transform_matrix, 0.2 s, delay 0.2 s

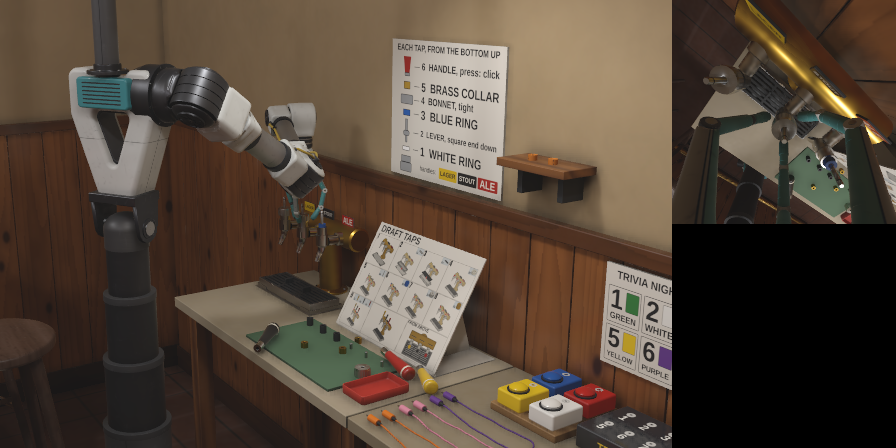R 653 -116 241, 0 1 -100, -34 -94 0, 46, tips 0 -30 199, 26 15 199, -26 14 199. Base. Camera -1595 -1310 882, 87 42 -25, 43 -90 0
matrix: 0.939 -0.344 -0.001 0.653 -0.344 -0.939 0.006 -0.116 -0.003 -0.005 -1.000 0.241; gripper: 0.046; thumb: 0.000 -0.030 0.199; index: 0.026 0.015 0.199; middle: -0.026 0.014 0.199
base: 0.000 0.000 0.000

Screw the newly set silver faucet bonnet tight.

matrix: 0.912 0.410 -0.006 0.653 0.410 -0.912 0.004 -0.117 -0.004 -0.006 -1.000 0.241; thumb: 0.000 -0.029 0.199
